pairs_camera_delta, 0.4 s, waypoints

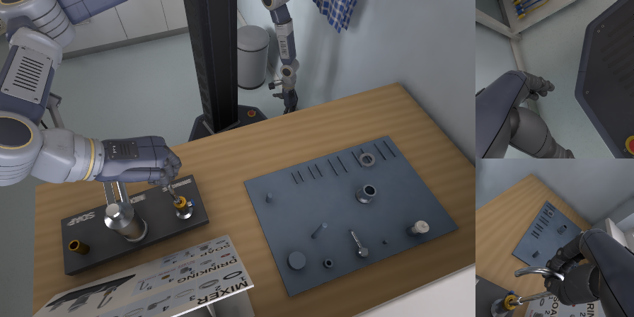R -138 26 505, 17 45 88, 92 -39 2, 0, tips 15 41 123, 24 50 125, 6 51 125, -10 42 59, -21 41 53. L 217 -274 1394, -27 9 96, -50 -87 -6, 96, tips 15 12 123, 21 -106 124, 4 -106 125, -13 -107 122, -28 -104 102. Base. Camera 1505, 0 -50 -86

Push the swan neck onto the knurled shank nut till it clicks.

R: position x=+4 y=+0 z=+1 thumb thumb_x=+1 thumb_y=+2 thumb_z=-1 index index_x=-1 index_y=-2 index_z=-1 middle middle_x=+0 middle_y=+0 middle_z=+0 ring ring_x=+0 ring_y=+0 ring_z=+0 little little_x=+0 little_y=+0 little_z=+0 | L: rotation rx=+0.0 ry=+0.0 rz=+0.0 | base forward=+0 left=+0 turn_left=+0.0
